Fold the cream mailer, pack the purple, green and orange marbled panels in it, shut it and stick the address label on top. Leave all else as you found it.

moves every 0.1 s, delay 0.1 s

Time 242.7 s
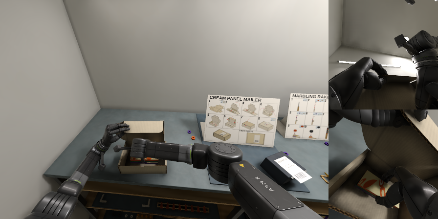C535 R472652355500600500500500600045t515515624i523576625m506576625r490543556l478542550e547590305 L454611364590486541507598518000t514457624i523447625m507444626r490457556l478459551e418617280 E500535

L500496499491501501500t500481492i498510496m499511495
L500492498483501501500t501500500i500500501m500501500
Rt500527494 L498489496479500501500t500501500i500499500m500499500
L494488496479500500500t499501499i499499499m500499499
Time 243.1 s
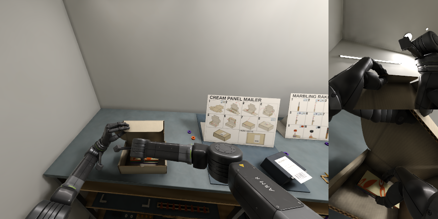C535 R472652354500600500500500600045t515515624i523576625m506576625r490543556l478542550e547590305 L453610363590492543506600504000t515458624i524445626m507443626r490457556l478459551e414620275 E500535

L488489497479500500500t499502499i499499498m500499499
L482490498478501500500t500503499i499499499m500498499
L477491499478501500500t500510501i500493500m499493500r500502504l500500502
L475491501479500500500t501515501i500486500m499487499l500501503
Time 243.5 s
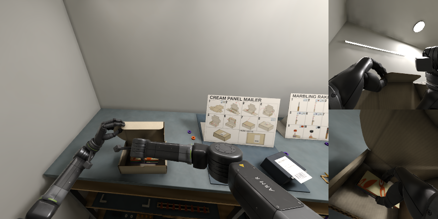C535 R472652355500600500500500600045t515515624i523576625m506576625r490543556l478542550e547590305 L448606363590505543506597476005t514461623i523442625m507440626r490457556l478459551e404621264 E500535

L476493503480499500500t501518501i500480499m499484500r500502507l501502506
L480494506480499500500i500487500m500491500l500501504
L486497509480499500500i500496500m500497500l500500503
L490498512480499501500i500502500r500500502l500500502
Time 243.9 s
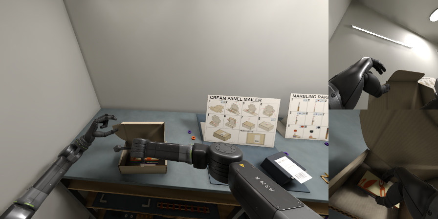C535 R472652355500600500500500600045t514515624i523576625m506576625r490543556l478542550e548590305 L439605364590516541507587451040t515479624i524423625m507425625r490459563l478460556e393614259 E500535

L492499514479498501500r500500502
L493499514479498501500i500501500r500500502l501500502
L493500514480498501500r500500502
L493500515480498502500l501500501
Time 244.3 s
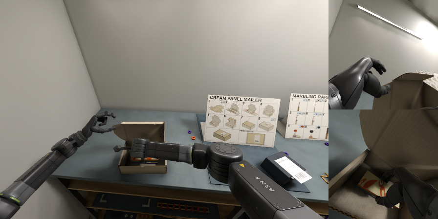C535 R472652355500600500500500600045t515515624i523576625m506576625r490543556l478542550e548590305 L435606370589528536507570429040t515481624i524425625m507425625r490459565l479460559e385606260 E500535

L493500515480498502500l500501501
L493500515480497501500
L493501515480497501500
L493501515480498501500
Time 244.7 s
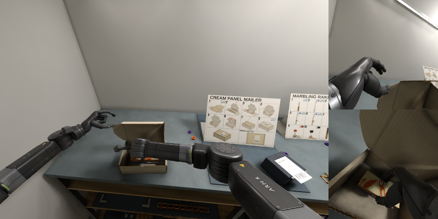C535 R472652355500600500500500600045t514515624i523576625m506576625r490543556l478542550e548590305 L432607376588538529509548413040t515481624i524425625m507425625r490460566l478461560e380594265 E500535

L493500515480498502500
L492501515479498502500
L494503514480498501500
L496509512482498501500
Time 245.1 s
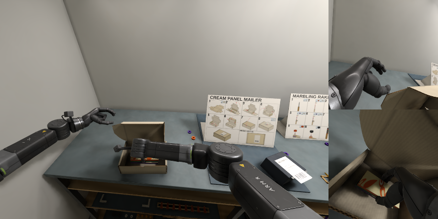C535 R472652354500600500500500600045t515515624i523576625m506576625r490543556l478542550e548590305 L429608382586546520510522403040t515481624i524425625m507425625r490460566l478461560e378581272 E500535

L503522507488498501500
L507533502493499501500
L511536494
L508529488
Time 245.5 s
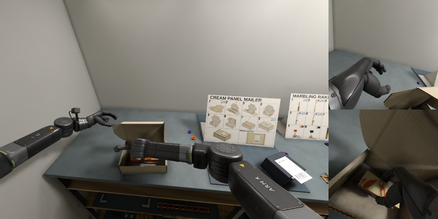C535 R472652354500600500500500600045t515515624i523576625m506576625r490543556l478542550e548590305 L430618384586549514512507401040t515481624i524425625m507425625r490460566l478461560e381578278 E500535

L507517481
L506507477
L508499476
L512496478e488488487
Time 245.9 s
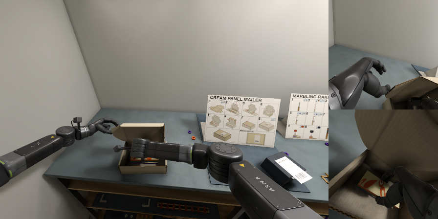C535 R473652354500600500500500600045t514515624i523576625m506576625r490543556l478542550e548590305 L432624377586550514512507401039t514480624i524425625m507425625r490460566l478461560e379582274 E500535

L517494481e490485491
Rt503527494 L520492484t503502501e493486495
L523493488e496489498
L524493492t503503501
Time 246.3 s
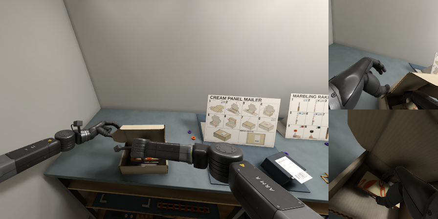C535 R473652354500600500500500600045t514515624i523575625m506576625r490543556l478542550e548591305 L437623370586550514512507401038t513478624i524425625m507425625r490460566l478461560e375577270 E500535

L526495495t503505500
L527496497
L529498499t503507500e506494512
L527498499t502507501
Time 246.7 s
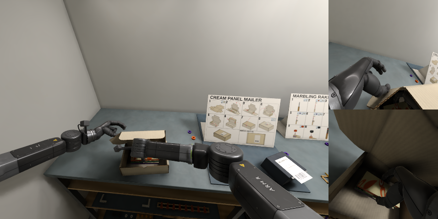C535 R473652354500600500500500600045t513515624i523575625m506576625r490543556l478542550e548590305 L446621369586549514512507401038t516479624i524425625m507425625r490460566l478461560e376575271 E500535

Rt505528494 L519499499
Lt500505501
Lt499505500
hold
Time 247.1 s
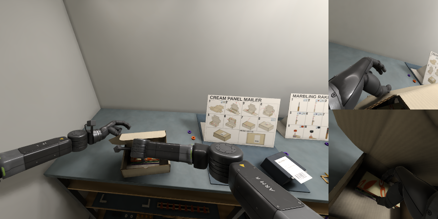C535 R472652354500600500499500600045t513515624i523575625m506576625r490543556l478542550e548591305 L451621369586549514512507401041t517481625i524425625m507425625r490460566l478461560e377573275 E500535

L502499499t498504500
hold
Lt498504500
Lt498496500i500503500m500505500
Rt507528494 L503500500500500500500t499494500i500504500
L503500501i500504500m500505500
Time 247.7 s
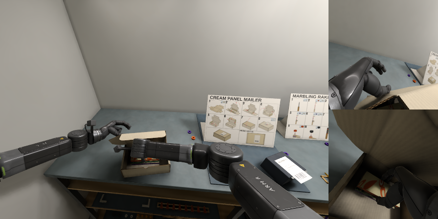C535 R472652354500600500499500600045t513515624i523575625m506576625r490543556l478542550e548591305 L451621369586549514512507401040t516481625i524426625m507426625r490460566l478461560e377573275 E500535

L503499502t499495500i500504500m500505500
L503499501t499496500i500504500m500505500
L504499501499500500500t499496500i500504500m500505500
L503499501t500496500i500504500m500505500
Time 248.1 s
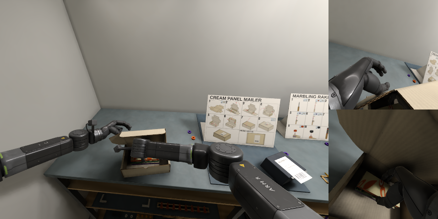C535 R472652354500600500499500600045t514515624i523575625m506576625r490543556l478542550e548590305 L452621370586549514512507401025t515472625i523431625m507433625r490460566l478461560e378573276 E500535

L503499502t500496500i500504500m500505500
L503500501t500495500i500504500m500505500
L504500501t500496500i500504500m500505500
L503499501t500495500i500504500m500505500
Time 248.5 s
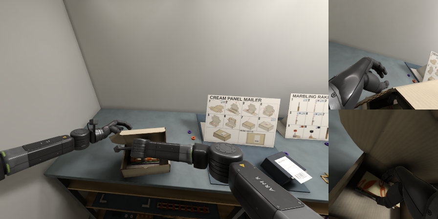C535 R472652354500600500499500600045t514515624i523575625m506576625r490543556l478542550e548590305 L453621371586550513511506401015t515468625i524436625m507439625r490460566l478461560e378573277 E500535

L503499502t500495500i500504500m500505500
L502499502t500495500i500504500m500505500
L503499502t500495500i500504500m500505500
Rt508528494 L503499501t500496500i500504500m500504500
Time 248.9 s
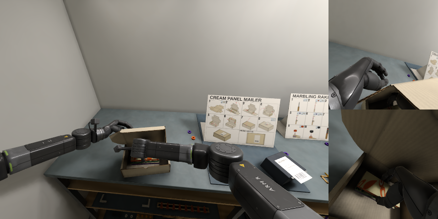C535 R472652354500600500499500600045t514515624i523575625m506576625r490543556l478542550e548590305 L454621372586550513512506401002t515461625i524441625m507446626r490460566l478461560e379573278 E500535

L503499501499499500500i500505500
L503499501i500505500
L504499501t500499499
L503500501t500493498i499502499m499504498r500500499l500500499
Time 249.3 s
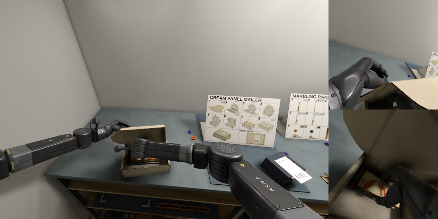C535 R472652354500600500499500600045t515515624i523575625m506576625r490543556l478542550e548590305 L454622372586549513512505401000t515458625i524447626m507448626r490460566l478461560e380573279 E500535

L502501500t500494498i499500499m499503498r500500497l501500497
L501502500
Lr500500497l501499497
Lm500503499r500500497
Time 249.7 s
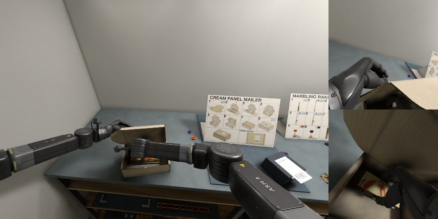C535 R472652354500600500499500600045t515515624i523575625m506576625r490543556l478542550e548590305 L455622373586550513512505401000t515457624i523446625m506449625r490460564l479461557e380573279 E500535

Lr500499498
Ll500499499
Rt507531493i499486497m499486496 L500500499
R502502498500499500500t508542486i498480495m499480493 L491498500t500501499i501498500m500498499
R502501497500497500500t508544485i498479494 L479497501t500513501i501489501m501487500r500500502l500501502
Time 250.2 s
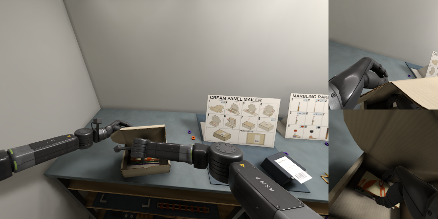C535 R472652354500600500499500600045t515515624i524575625m506575625r490543556l478542550e548590305 L455623373586550513512505401000t515457624i523446625m506449626r490459561l479459555e380574279 E500535

R503501497500495500500t508545484i498478494m499478493 L471497502502499501500t500522501i501481501m500483500r500500503l500502503
R503500497500495500500i498477494 L470499500505497501500t500521500i500483500m500480500l500501504
R503500497500496500500t505544485 L470502498507496500500r500500502l500500502
R502500497500496500500 L470503497508495500500r500500502l500500502
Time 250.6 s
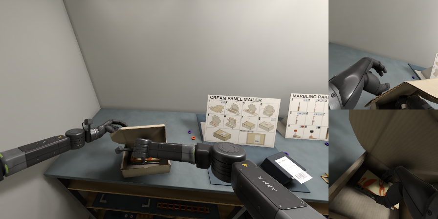C535 R473652354500600501492499600044t519516624i524576625m506575625r490543556l478542550e550590305 L444623374585550517515509401034t515477625i524428626m506429625r490459564l479461559e378574275 E500535

R502501497500497500500 L470504497508494500500
R502501497500498500500 L471504497508494501500r500501501
Rt501544484 L479503497506495501500
R502502498 L490500498
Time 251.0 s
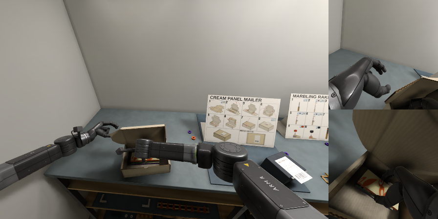C535 R473652353500600501489499599044t519516625i524576625m506574625r490543556l478542550e552590305 L432625373583548528522519404040t515480624i524426625m506425625r490459566l478461560e375582267 E500535

hold
hold
Rt500544485
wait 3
Rt499544485
L502498499
hold
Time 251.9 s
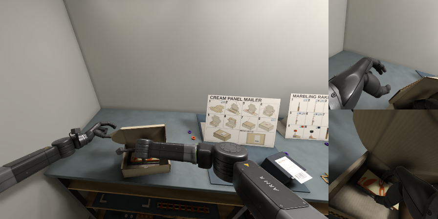C535 R473652354500600501489499599044t518516625i524576625m506575625r490543556l478542550e552590305 L430625373583548530523520405040t515480624i524426625m506425625r490460566l478461560e375584265 E500535

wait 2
R502503498t498544485
R502506498
R502507499
R503508499
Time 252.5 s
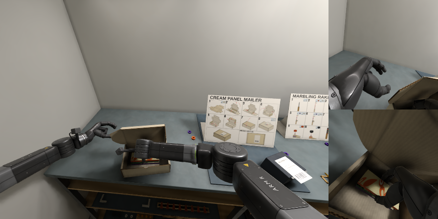C535 R473652354499600501489499599044t517516625i523575625m506575625r490543556l478542550e552591306 L431624373583548530523520405040t515480624i524426625m506425625r490460566l478461560e375584265 E500535

R503508498
hold
R503508499499499499500t498544485
hold
hold
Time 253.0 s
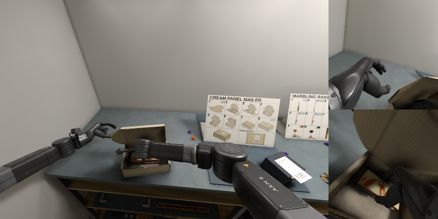C535 R473653354499600501489499599044t517516625i523575625m506575625r490543556l478542550e552591306 L430624373583548530523520405040t515480624i524426625m506425625r490460566l478461560e375584266 E500535

R503508498 L503500493
R503509498 L505501486
Rt497544484m500480493 L506502481
L506502481
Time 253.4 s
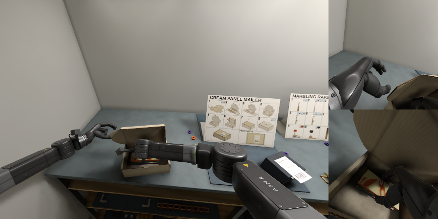C535 R473653354500600501489499599044t517516625i523575625m506574625r490543556l478542550e551591306 L431625371583548530523520405040t515480624i524426625m506425625r490460566l478461560e374584264 E500535

Rt503544484m500479492 L508502482
R503509498 L509502483
L512502484t500502501
L513502485
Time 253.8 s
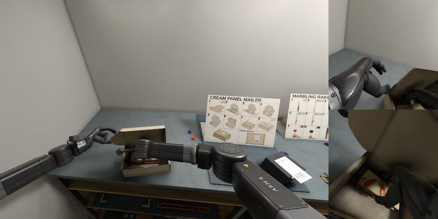C535 R473653354500600501489499599044t517515624i523575625m506574625r490543556l478542550e551591306 L434626364582548530523521405038t515479624i524426625m506425625r490460566l478461560e372586258 E500535

L510500490t501505501
hold
Lt502506500
Lt502507500
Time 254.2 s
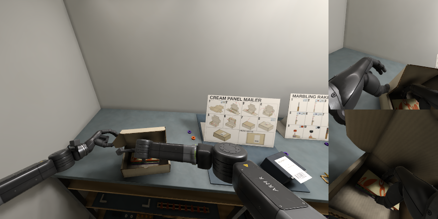C535 R473653354500600501489499599044t517515624i524575625m506574624r490543556l478542550e552591306 L436626360582548531523521405037t514478624i524426625m506425625r490460566l478461560e372587255 E500535

R503509498
L506499499t503510501i500497500m500498500
L513497498t503510501
L520495498t503510501
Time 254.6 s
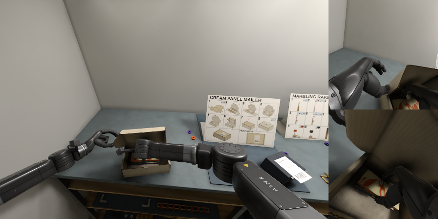C535 R473653354500600501489499599044t517515624i524575625m506574624r490543556l478542550e552591306 L437626360582548531523521405040t514480624i524425625m506425625r490460566l478461560e372587255 E500535

L523493499
L524493501
L523494503t503503500
L522495504t502501500
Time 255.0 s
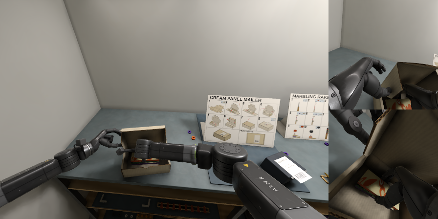C535 R473653354500600501489499599044t517515624i524575625m506574624r490543556l478542550e552591306 L444624360583548530523521405049t515488625i524423625m506423625r490460566l478461560e373588257 E500535

L522496505t502499500
R502510498 L518496504t502498500
Lt502497500
Lt501497500
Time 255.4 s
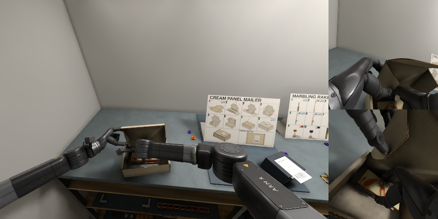C535 R473653354500600501489499599044t517515624i524575625m506574624r490543556l478542550e551591306 L452623361583548530523521405050t516488625i524423625m506423625r490460566l478461560e375590261 E500535

Lt501497500
L501500501t501497500
Lt501497500
Lt500498500i500502500m500502500
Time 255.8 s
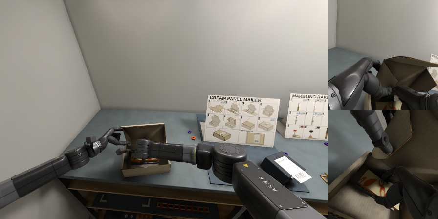C535 R473653354500600501489499599044t517515624i524575625m506574624r490543556l478542550e551591306 L452623361583548530523521405047t516485625i524423625m506423625r490460566l478461560e375590261 E500535

L502499502t499495500i500505500m500505500
Lt499495500
L503499503i500499500m500499500
L504499503i500501500m500501500
